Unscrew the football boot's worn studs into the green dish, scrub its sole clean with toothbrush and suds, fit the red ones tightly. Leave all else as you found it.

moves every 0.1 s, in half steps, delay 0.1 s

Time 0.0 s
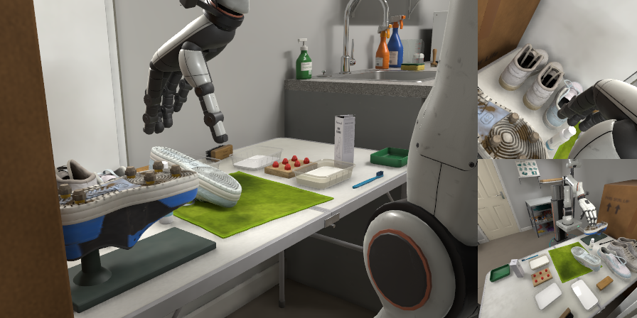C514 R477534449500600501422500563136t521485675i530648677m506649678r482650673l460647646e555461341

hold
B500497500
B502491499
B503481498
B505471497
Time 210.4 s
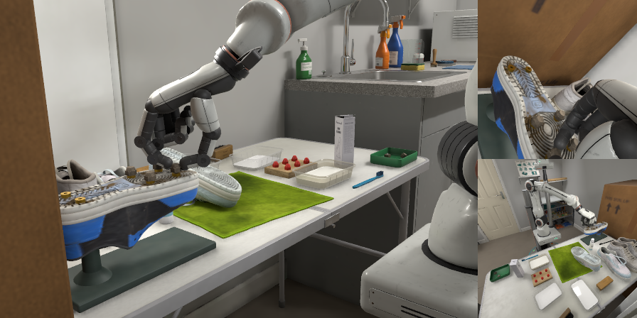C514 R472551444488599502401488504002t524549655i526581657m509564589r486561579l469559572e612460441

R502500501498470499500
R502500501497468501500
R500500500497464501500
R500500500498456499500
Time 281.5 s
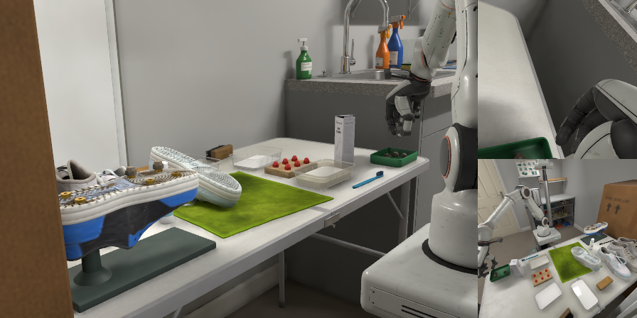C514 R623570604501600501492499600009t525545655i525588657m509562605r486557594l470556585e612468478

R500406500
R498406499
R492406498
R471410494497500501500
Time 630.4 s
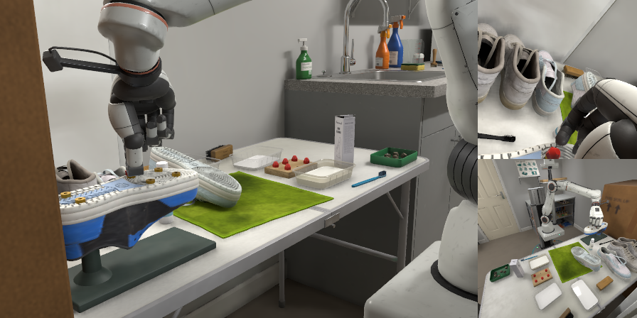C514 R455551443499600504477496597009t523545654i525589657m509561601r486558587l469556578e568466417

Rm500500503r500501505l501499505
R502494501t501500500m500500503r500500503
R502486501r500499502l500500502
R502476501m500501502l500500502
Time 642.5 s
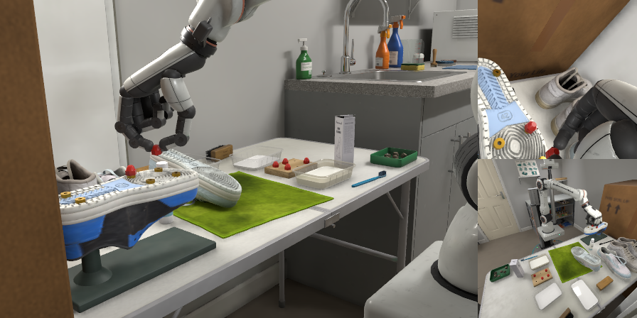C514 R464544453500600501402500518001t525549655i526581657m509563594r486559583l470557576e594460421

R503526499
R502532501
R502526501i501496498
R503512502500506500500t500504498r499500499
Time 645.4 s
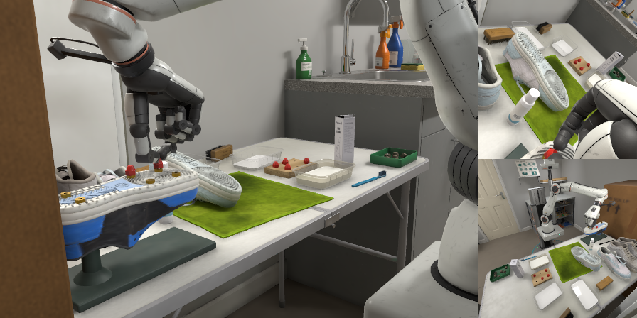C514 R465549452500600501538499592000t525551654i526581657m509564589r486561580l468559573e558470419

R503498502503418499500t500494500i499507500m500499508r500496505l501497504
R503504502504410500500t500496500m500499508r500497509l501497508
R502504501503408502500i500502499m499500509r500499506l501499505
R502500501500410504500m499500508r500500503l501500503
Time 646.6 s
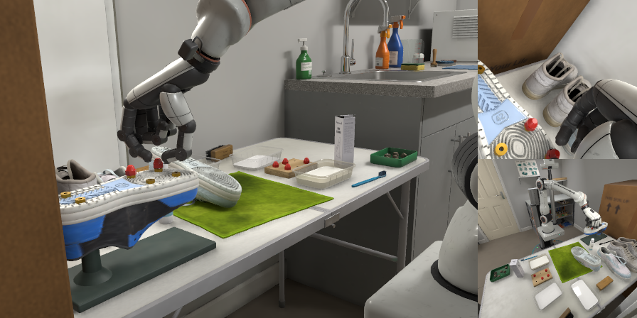C514 R464550452498600503405497532008t525545655i525588657m509561605r486558593l470556584e595460420

R502500501499464502500
R502500501497464501500
R502500501497462501500
R500498500497460501500
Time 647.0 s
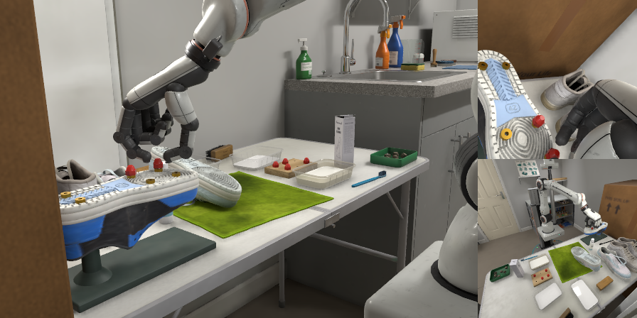C514 R464550452497600502400497509008t525545655i525588657m509561605r486557593l470555584e594460421

R499498502497456501500
R499500502497452501500
R500500500497446501500
R500500500497440501500
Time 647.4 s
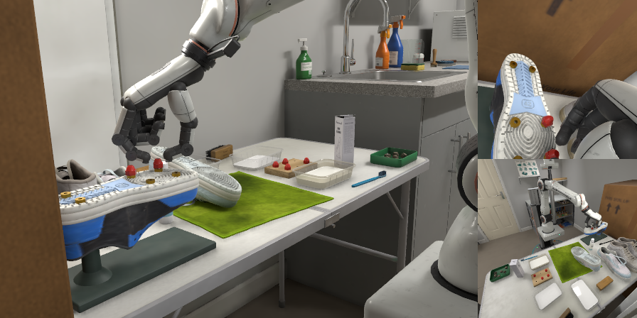C514 R463550452497600501405497468008t525545655i525588657m509561605r486557593l470555584e586461425

R500500500497432498500
R500500500497426498500
R499500497497420498500
R501500498497416498500
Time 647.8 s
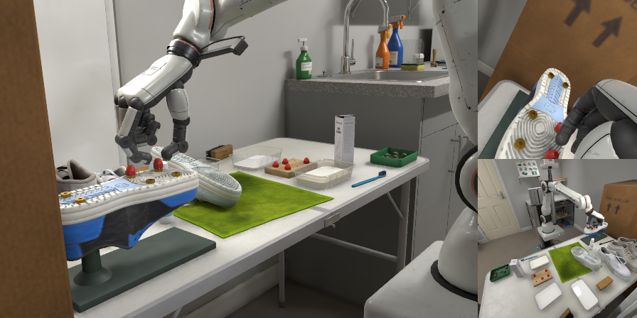C514 R463550452497600500430497428008t525545655i525588657m509561605r486557593l470555584e576464431

R501504498498414496500
R501508498498416496500
R502510497498426496500
R502508497499436494500
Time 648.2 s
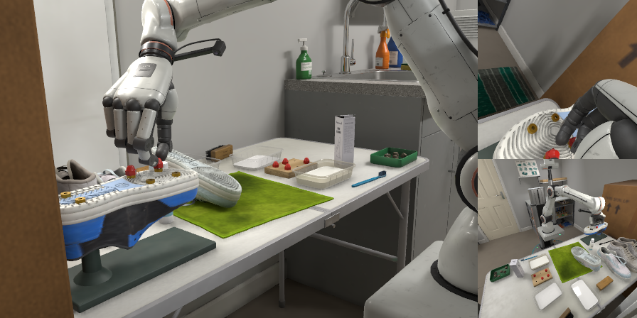C514 R463551452497600498486498401008t525545655i525588657m509561605r486557593l470555584e558473440

R504504498499460494500
R503502499
R502500501499498497500
hold
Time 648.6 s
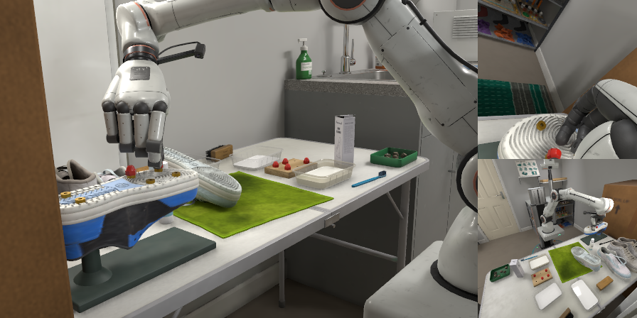C514 R463551451500600497511497401008t525545655i525588657m509561605r486557593l470555584e548480443

R503500499t500501500i500498500
Rt500505500i501495500
hold
Rt500499500i500495500
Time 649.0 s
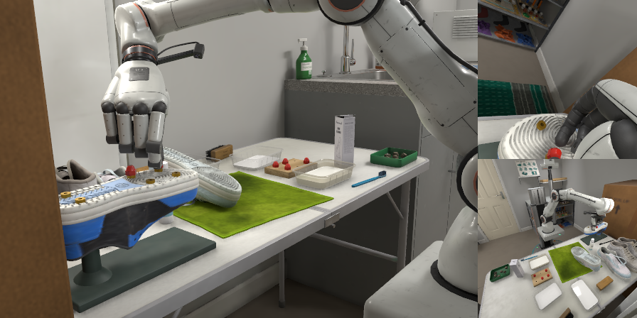C514 R463552451500600497511497401005t524547655i526585657m509561605r486557593l470555584e548481443

Ri500495500
Ri500498500
Rt500504498i500498498
Rt500506498m500500497r500500497l500501497
R502498501500502500500t500506498i500497498m500500496r500500496
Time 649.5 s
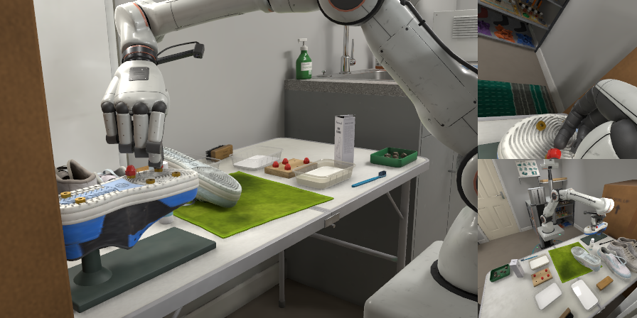C514 R463552451500600497511497401004t524546655i526582657m509561605r486557593l470555584e548481443

R503498502500520500500m500500496r500500496l501501496
R503498502502544501500m500500496r500501497l501500497
R502498504502566501500t501504499
R502498504501580503500r500501498l500500499
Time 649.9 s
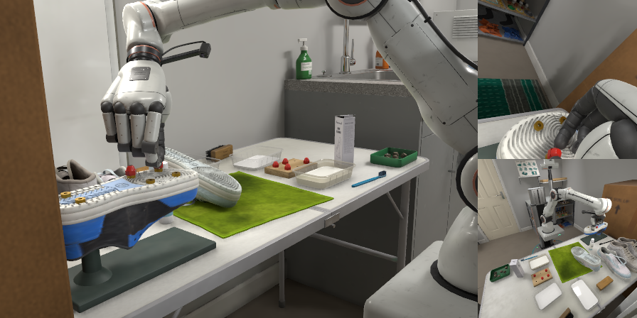C514 R463552451501600497495498400002t523548654i526581656m509562600r486558589l470557580e552477442

R505500503501586503500
R505500503501586503500
R505500503502584504500
R506500501502580504500t502505499i500497500m500501498r499500499l500501499
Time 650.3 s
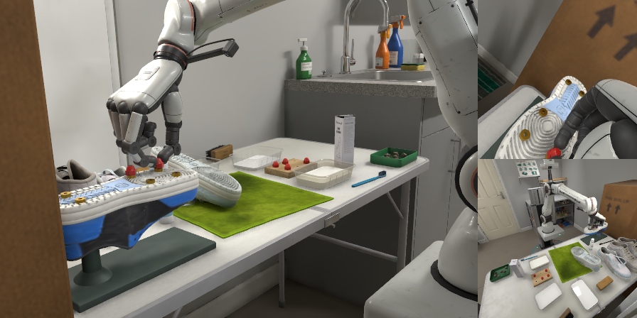C514 R463552452500600498437498422001t523548654i526581655m509562598r486558587l470557579e569467435

R506500501502574504500
R506500501502568504500t502506498i501496499m500501497r500501497l500501498
R507500500502560504500
R507502500503556502500
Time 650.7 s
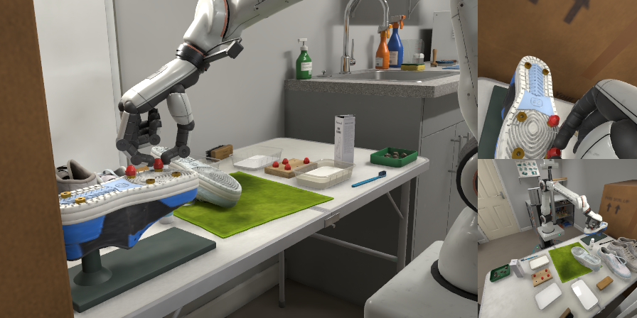C514 R463551453498600499405498468002t524549655i526581656m509563596r486559586l469558578e584462426

R506502499503548502500t502506497i501494498m500500498r500501498l501500498
R506502499503542502500
R506502499503540499500t502508497i501493497m500500497r499501498l500501498
R504502498503536499500
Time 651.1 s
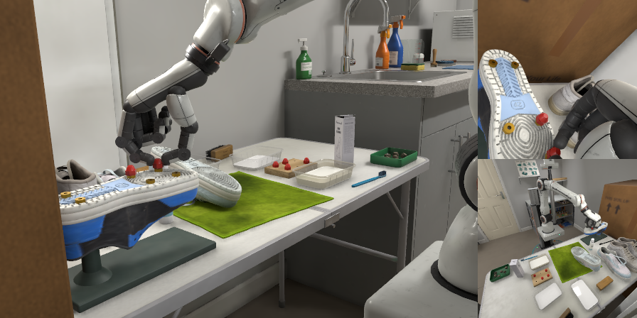C514 R464551453496600500400496505002t524549655i526581656m509563593r486560583l469558575e593460422

R503502499502534501500t502508496i501492496m500501497r499501498l500501498
R504502500500536500500
R503502499501536498500
R504502498503538499500
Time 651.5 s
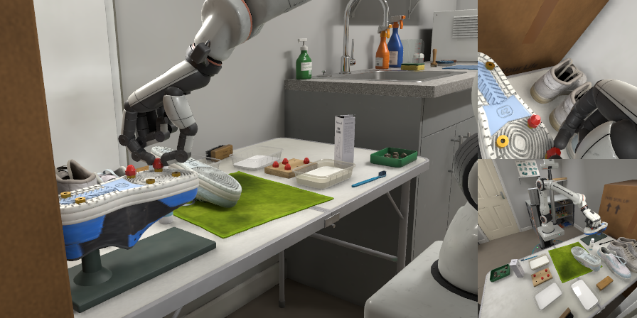C514 R464551453496600501405496532002t524549655i526581656m509564590r485561581l469559573e595460420

R504502498503542499500t502509496i501492497m500500499r500501499
R504502498503548499500
R504502498501558498500
R504502498501570498500
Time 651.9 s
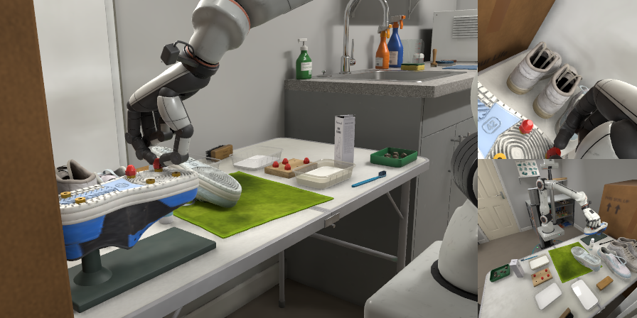C514 R464551453497600502420496560002t524549655i526581656m509564589r485561580l469559573e594460420

R504502498503580499500
R504500498503590499500
R504500498501592498500
R501502498501592498500
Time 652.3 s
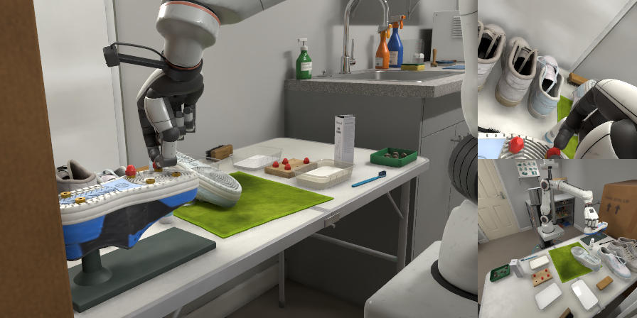C514 R465551452498600504475496597002t524549655i526581656m509564589r485561580l469559573e577463419

R501502498501588498500
R501502498499580497500
R501502498499554497500
R500502500499520497500
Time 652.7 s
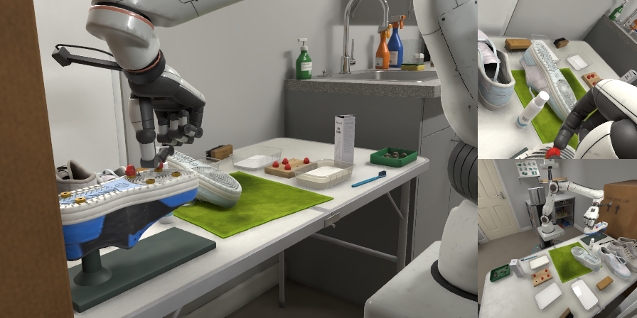C514 R465551452500600504532496595002t524549655i526581656m509564589r485561580l469559573e561469418

hold
hold
R502500501t501506498i501495498
R502498501500496500500t500501499i500499499
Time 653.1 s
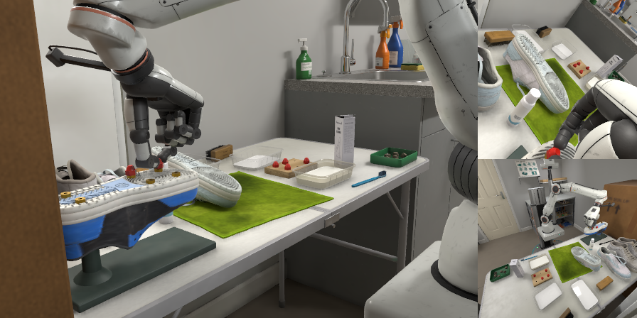C514 R465551452501600504540496592002t524549655i526581656m509564589r485561580l469559573e558471418

R501494503500468500500t500499500i500501500
R502488504500438500500t500498500i500502500
R502488504500420500500t500498500i500502500
R502492504500410500500t500497500i499503500
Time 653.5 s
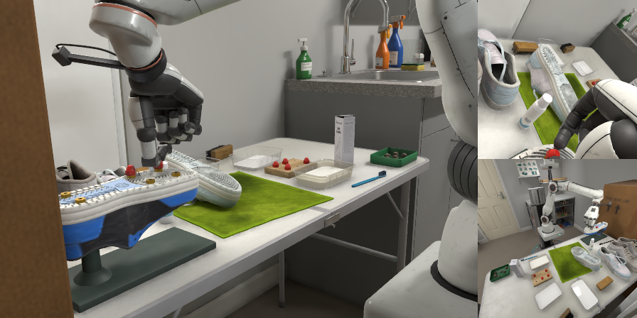C514 R465550452501600504510496599004t524547655i526582656m509564589r485561580l469559573e565467418

R502496504499408502500t500497500i499505500m500498507r500497504l501497504
R502496501498410503500t500499500m500499508r500498504l500498504
R502496501498416503500m500500508r500498508l501498508
R502496501499424502500i500501500m500500509l501499506
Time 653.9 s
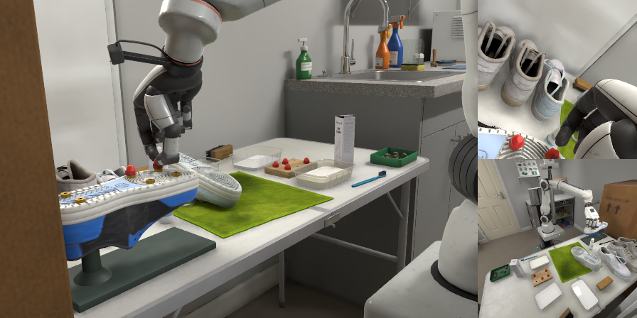C514 R464550452499600503439497579009t524545655i525587656m509563597r486559585l469557578e589461420

R501496503498436503500r500500503l501500504
R501496503500446504500m500499505r500500503l501500502
R501496503500454504500r500500503l501500503
R501496503499458502500m500500502r500500503
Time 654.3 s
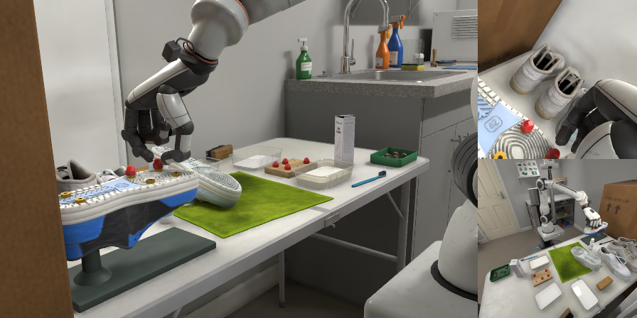C514 R464550452498600503413497549008t524545655i525588656m509561604r486558590l470556582e595460420

R500496504499460502500r500499502
R501498503499464502500l500500501
R501498503497464501500r500499501
R502498501497464501500
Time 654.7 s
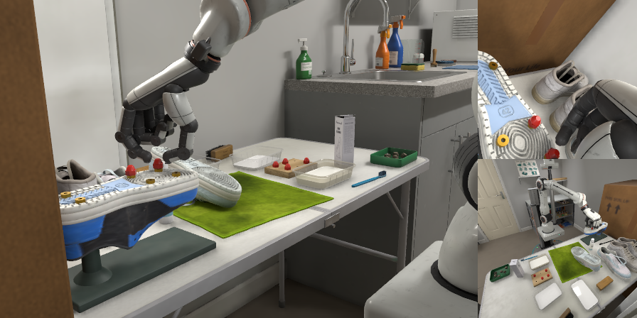C514 R464550453497600503403497522008t524545655i525588656m509562605r486558593l469556585e595460420

R499498502499462502500
R500498500499460502500
R500498500497456501500
R500498500497452501500
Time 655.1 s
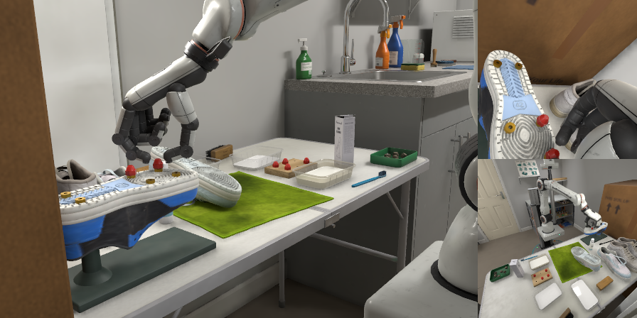C514 R464550453497600502401497488008t524545655i525588656m509562606r486557593l469556585e590461423

R499498502497444501500
R500498500497438501500
R500498500497432498500
R500498500497426498500
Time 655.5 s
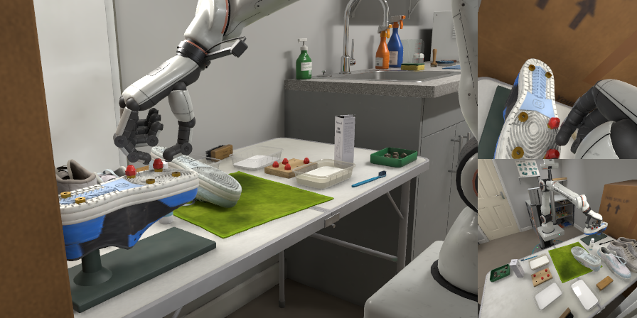C514 R463550452497600500417497445008t524545655i525588656m509562606r486557593l469556585e580463429

R498500499497422498500
R501500498498416499500
R501504498499414497500
R501506498498416496500
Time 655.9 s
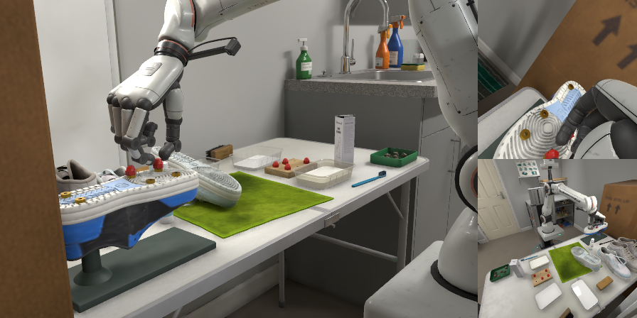C514 R463550452497600499457498410008t524545655i525588656m509562606r486557593l469556585e567468436

R501508498499426494500
R502506497499436494500
R502504497499460494500
hold
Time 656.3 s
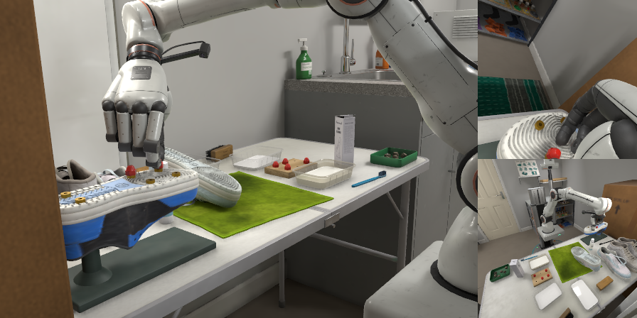C514 R463551451499600498508498400008t524545655i525588656m509562606r486557593l469556585e550478442

R503500499499498497500
R504498500
Rt500502500i500498500
Rt500505500i500495500
hold
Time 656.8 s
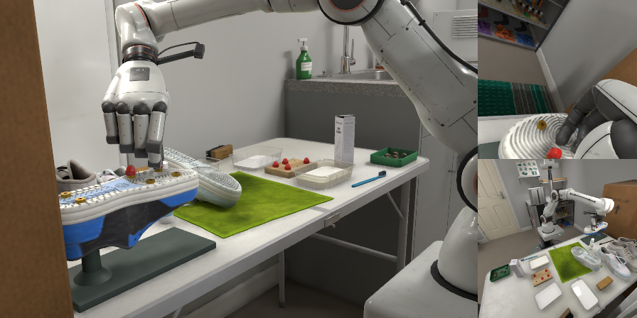C514 R463552451500600497511497401007t524546655i525587657m509562606r486557593l469556585e548481443

Rt500499500i500495500
Ri500495500
Rt500501499i500499499
R502498501500502500500t501505498i501498498m500500497r500500498l501500498
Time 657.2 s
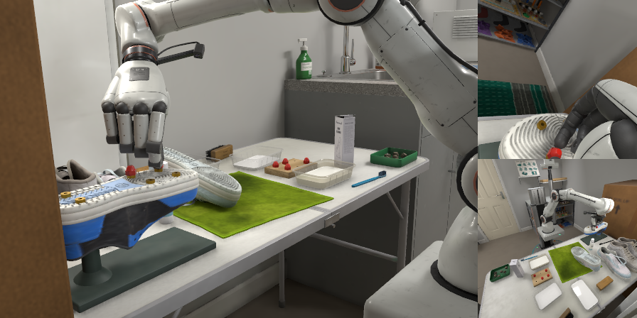C514 R463552451501600497510497401004t524547655i525582657m509562606r486557593l469556585e548481443

R502498501500520500500m500500496r500500496l501500496
R502498501500544500500i501497499m500500495r500500496
R503498502502566501500i500497499m500500496r500501497l500501497
R503498502501580503500r500501498l500501498
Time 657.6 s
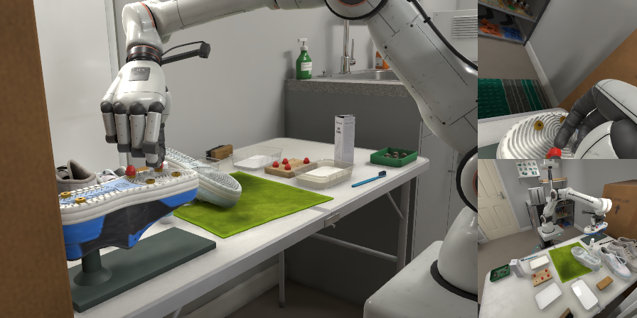C514 R463552451501600497495497400003t524548654i526582656m509562601r486557590l470556582e551478442

R505498503501586503500m500500498r500501498
R505498503502588504500l501500499
R505500503502586504500
R506500501501582506500
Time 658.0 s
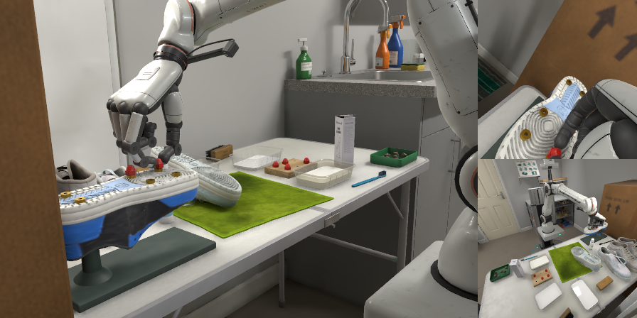C514 R463552452500600498431498427003t524548654i526582656m509562598r486558587l470557579e573465433

R506500501502574504500
R504500500502568504500
R504500500503562502500
R504500500503554502500
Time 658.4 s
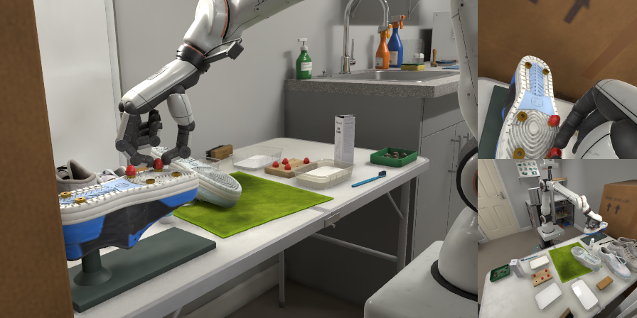C514 R463552453498600498405498468003t524548654i526582656m509562598r486558587l470557579e584462426

R504500500503548502500
R504500500503542502500
R504500500502538501500
R504500500502536501500
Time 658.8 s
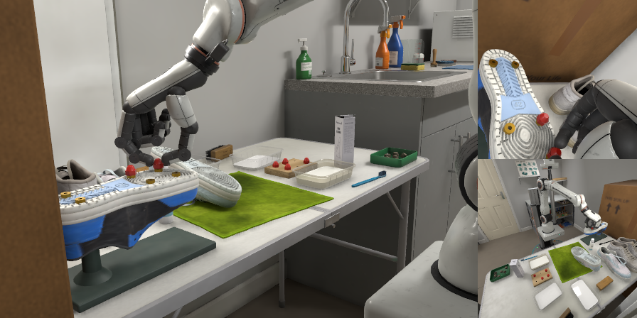C514 R464551453497600500400497505002t524548654i526582656m509562598r486558587l470557579e592460422

R504500500503536499500
R506500499503536499500
R503500499503536499500
R503500499503538499500
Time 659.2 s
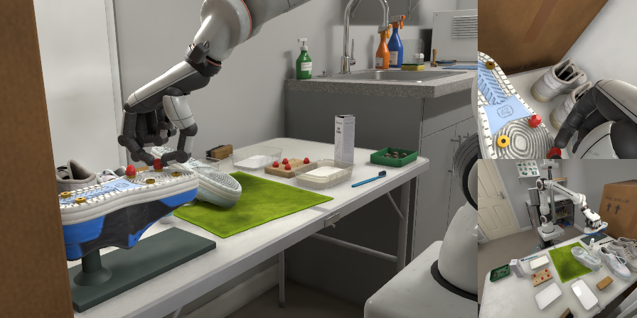C514 R464551453497600501407497535002t524549654i526583656m509562598r486558587l470557579e595460420

R504500500503542499500
R504500500502548501500
R504500498501558498500
R504500498501570498500
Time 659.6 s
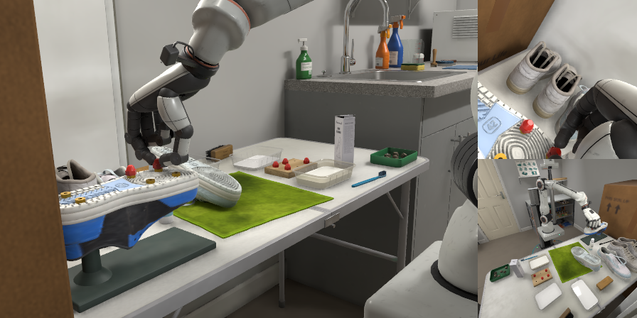C514 R464551453497600502424496565002t525549654i526583656m509562598r486558587l470557579e592460420

R503502499503580499500i501496498
R504500498503588499500
R504500498501592498500l500500499
R502502497500592496500t500504499i500496499m500500499r500501499
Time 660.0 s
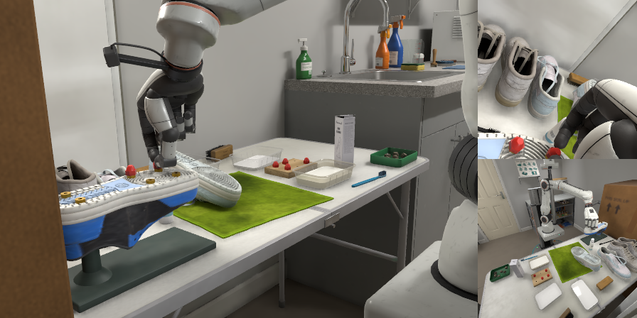C514 R465551452497600503467496594002t525549654i526582656m509562598r486558587l470557579e582462419

R502502497500586496500t500505498i500495498m500501498r500501498l500500498
R501502498499578497500t501506498m500501497r500501497l500501498
R501502498499552497500t501507498i501494498m500501497l500501498
R501502498499522497500i501493497m500500497r499501498l501501498
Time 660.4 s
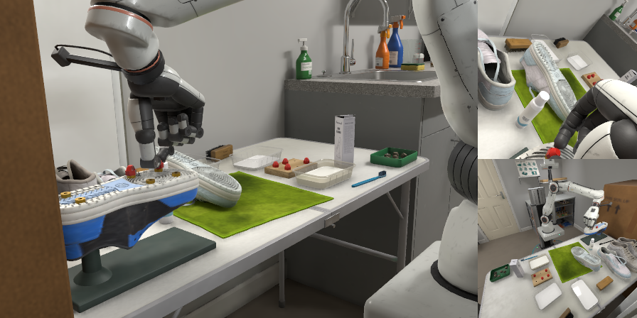C514 R465551452500600504531496595002t524548654i526582656m509563596r486559585l469557577e561469418

Rt502508497m500500497r499501498l501501498
Rt502509497i502491496r500501497
Rt502508497i502492496m500501498r500501498l500500498
Rt501504499i501496499m500501500r500500499l500499500
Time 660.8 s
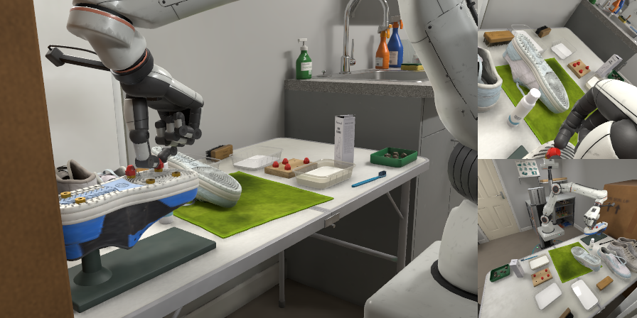C514 R465551452501600504541496591002t524549655i526582656m510563592r486560582l469559575e557471418

R502500501t499500500i499500500m500500501r500499502l500500501
R502496501498476499500t499499500i499501500
R502490504498444499500t500498500i500502500m500499501r500500501
R505488503500424500500t500497500i499503500
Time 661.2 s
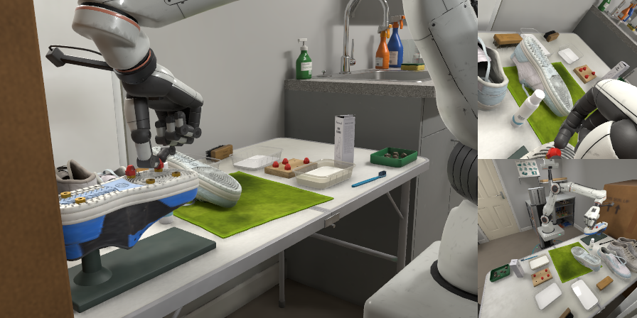C514 R465551452501600504522496598004t523548655i525583657m510563593r486559583l469558575e563468418

R503492502500412500500t501497500i500505500m500499505r500499503l501498503
R502496501499408502500m499499508r500497505l501498504
R501496503499408502500i500502500m499500509r500497505l500499503
R502496501498414503500m500500507r500498504l500500502
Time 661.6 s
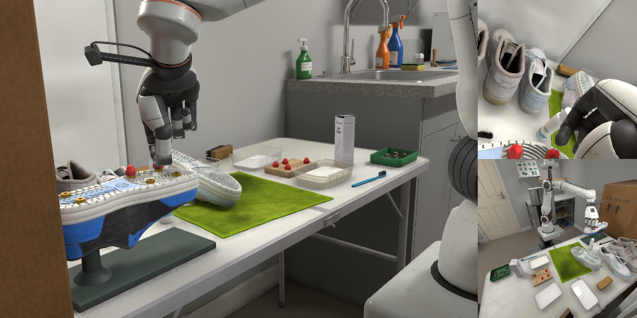C514 R464550452500600504456497590008t524545655i525588657m509562601r486557588l469557579e584462420

R502498501498422503500m500500503r500500503l500500502
R502496504500432504500m500500502r500500503l501500502
R501496503500442504500r500500503l501500502
R501496503498450503500r500500502l500500502
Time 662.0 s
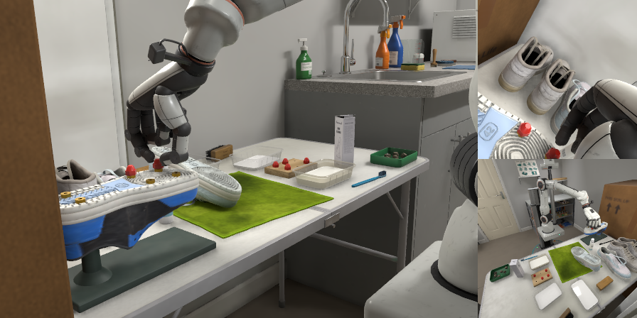C514 R464550452498600503420497560009t524545655i525588657m509562604r486556591l469557581e593460420

R501496503499456502500m500500501r500501502l500500502
R501496503499460502500
R502496501499462502500l501499501
R501496503499464502500l501499501
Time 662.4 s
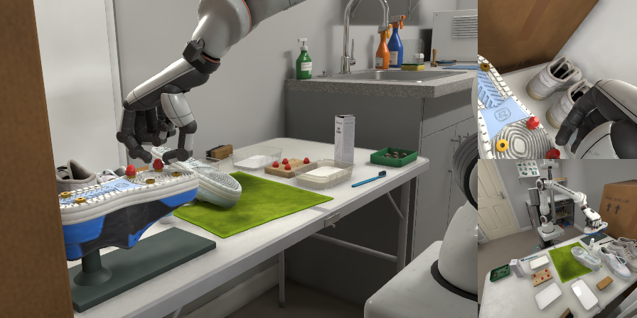C514 R464550452498600502405497531009t524545655i525588657m509561605r486557594l469556583e595460420

R501498503499464502500
R500498500497462501500l500500501
R500498500497460501500
R499498502497458501500
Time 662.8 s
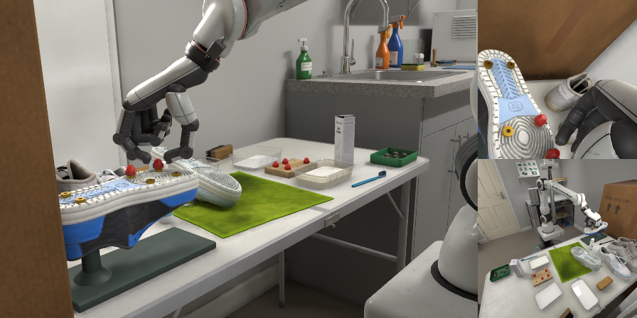C514 R464550453497600502400497503009t524545655i525588657m509561605r486557594l470556584e593460421

R499498502497452501500
R500498500497446501500
R500498500497440501500
R500498500497434501500
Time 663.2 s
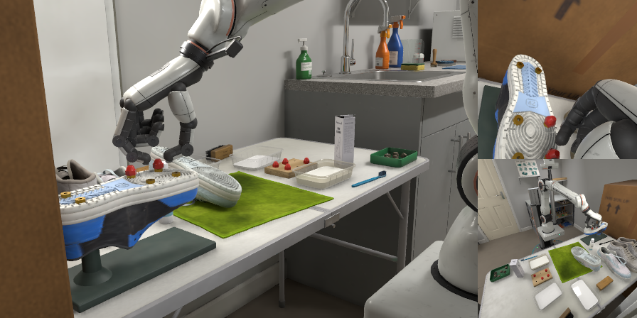C514 R464550452497600500406497466009t524545655i525588657m509561605r486557594l470556585e587461425

R498498499498428499500
R499500497498422499500
R501504498497416498500
R502508501498420496500
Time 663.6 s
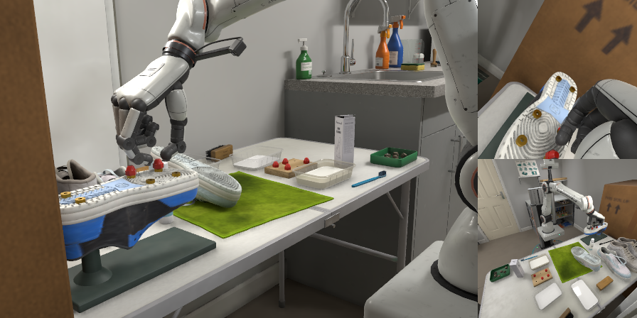C514 R463550452497600499439497421009t524545655i525588657m509561605r486557594l470556585e573465433

R501508498498428496500
R501506498498446496500
hold
R503498499499494497500
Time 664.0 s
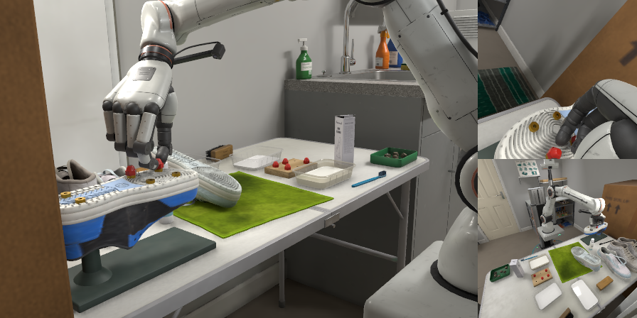C514 R463552452498600498481497402009t524545655i525588657m509561605r486557594l470556585e557474440

hold
hold
Rt500505500i500495500
hold
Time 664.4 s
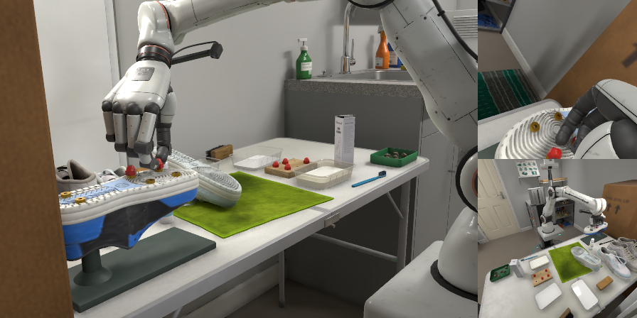C514 R463552452499600498482498402008t524545655i525588657m509561605r486557594l470556585e556475441

Rt500504500i500495500
Rt500498500i501495500
Ri501495500
Rt500501499i500498499
